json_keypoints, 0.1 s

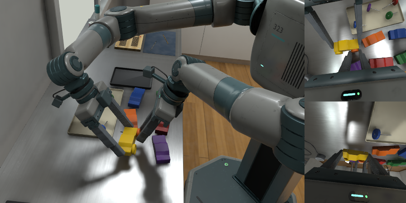R 601 -113 869, -45 39 -80, -66 -75 0, 99. L 543 -105 867, 29 -26 -92, -66 -75 1, 28. Camera 893 416 1491, -46 -64 -62, -85 53 8
{"right": {"points": [655.1, -160.2, 964.8, 640.1, -68.3, 868.6, 561.7, -157.6, 868.9]}, "left": {"points": [508.2, -73.3, 977.8, 526.9, -123.0, 867.5, 558.9, -86.7, 867.2]}}

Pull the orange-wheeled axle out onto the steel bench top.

{"right": {"points": [655.1, -160.4, 965.0, 636.2, -73.0, 868.8, 565.7, -153.2, 869.1]}, "left": {"points": [501.0, -66.6, 979.8, 523.4, -112.1, 869.5, 548.2, -84.0, 869.3]}}
